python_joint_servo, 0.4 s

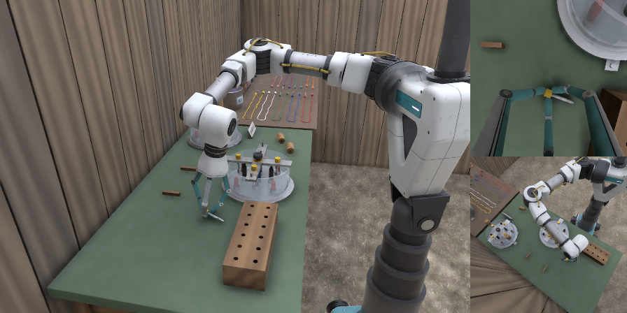R joints 102 33 -108 98 -97 75 105, 561 -98 24, 17 -8 -98, -75 64 -18, 16, tips 0 -14 199, 13 7 199, -13 7 199. Torso joints 305. Base. Camera 489 738 625, -2 -89 -45, -100 3 -2
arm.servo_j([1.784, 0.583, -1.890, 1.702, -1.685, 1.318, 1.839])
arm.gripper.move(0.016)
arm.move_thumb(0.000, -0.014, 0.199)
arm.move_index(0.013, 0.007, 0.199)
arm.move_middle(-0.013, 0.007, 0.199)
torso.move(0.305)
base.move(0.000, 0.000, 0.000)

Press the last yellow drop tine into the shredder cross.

arm.servo_j([1.767, 0.581, -1.897, 1.698, -1.702, 1.302, 1.845])
arm.gripper.move(0.001)
arm.move_thumb(0.000, -0.009, 0.198)
arm.move_index(0.005, 0.002, 0.197)
arm.move_middle(-0.007, 0.004, 0.197)
torso.move(0.306)
